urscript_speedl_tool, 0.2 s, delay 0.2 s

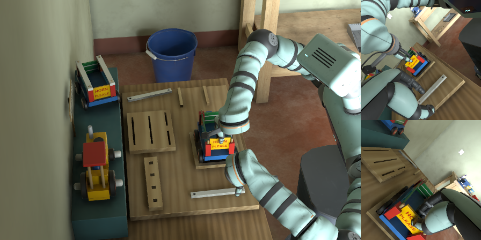R 113 1210 1282, 1 100 6, -13 -6 99, 0, tips 13 33 104, 17 45 105, 3 46 105. L 141 1182 1067, 0 100 0, 14 0 -99, 15, tips 13 -20 104, 13 -59 105, 5 -37 62. Base. Camera 1339, 0 66 75, 100 0 0

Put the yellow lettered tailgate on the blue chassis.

speedl(in_tool([0.000, 0.002, 0.024, 0.00, 0.00, 0.00]), a=5) # right
rq_move(255) # right
set_thumb([-0.006, -0.048, 0.020]) # right
set_index([0.002, 0.031, 0.011]) # right
set_middle([-0.001, 0.016, 0.007]) # right
speedl(in_tool([0.000, 0.000, 0.000, 0.00, 0.00, 0.00]), a=5) # left
rq_move(207) # left
set_thumb([0.000, 0.000, 0.000]) # left
set_index([0.000, 0.000, 0.000]) # left
set_middle([0.000, 0.000, 0.000]) # left
set_base([0.000, 0.000, 0.00])
